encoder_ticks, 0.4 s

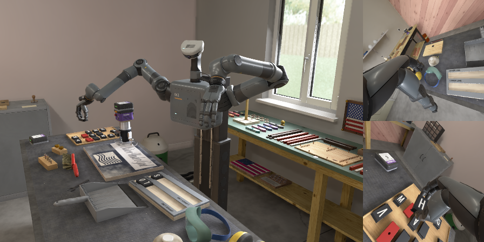R joints 50 122 -80 110 66 -60 102, 392 -688 149, -1 -1 -100, 11 -99 1, 42, tips 17 17 123, 26 76 125, 6 76 125, -13 42 57. L joints 69 133 -52 115 -77 70 -145, 427 413 358, 0 1 -100, -90 -43 -1, 96, tips 17 13 122, 29 -106 123, 6 -107 125, -18 -107 121. Torso joints 703. Base. Camera 1334 1165 674, -68 -68 -27, -71 71 1
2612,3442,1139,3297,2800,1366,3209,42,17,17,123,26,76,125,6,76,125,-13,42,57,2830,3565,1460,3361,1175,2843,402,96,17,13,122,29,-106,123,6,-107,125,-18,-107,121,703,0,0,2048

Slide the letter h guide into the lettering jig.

2679,3404,1259,3364,2830,1313,3045,28,18,30,121,25,69,124,6,69,123,-13,42,58,2830,3566,1459,3361,1176,2842,401,96,17,13,122,29,-106,123,6,-107,125,-18,-107,121,703,0,0,2048
